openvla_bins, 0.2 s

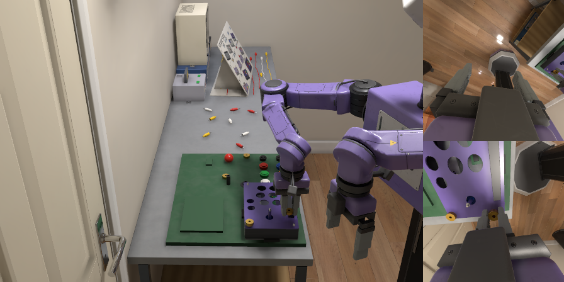R 230 204 1418, 2 87 49, 100 -4 3, 22. L 283 202 1007, 2 87 49, -32 -46 83, 94. Base. Camera 982, -2 -87 -49

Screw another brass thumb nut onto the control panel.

132 137 128 128 114 120 0 128 128 128 128 128 128 255 128 128 128
